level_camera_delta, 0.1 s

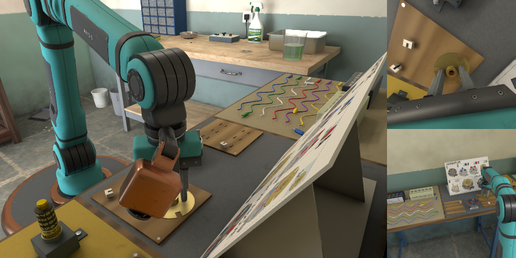R -51 346 413, 0 100 0, 99 0 14, 35. Camera 371, -1 45 89, 100 3 0

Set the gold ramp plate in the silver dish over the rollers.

R500502500
